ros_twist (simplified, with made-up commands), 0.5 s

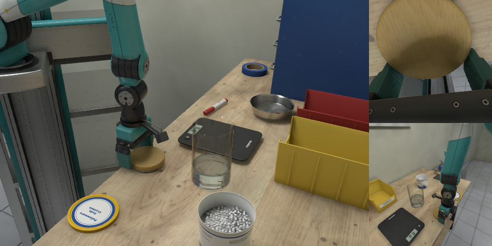R 400 188 21, 0 0 -100, 71 -70 0, 94. Camera 1196 86 577, -83 25 -50, 29 96 0

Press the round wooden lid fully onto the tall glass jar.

twist: {linear: {x: 0.000, y: 0.000, z: -0.001}, angular: {x: 0.00, y: 0.00, z: 0.00}}
gripper: {position: 0.053}
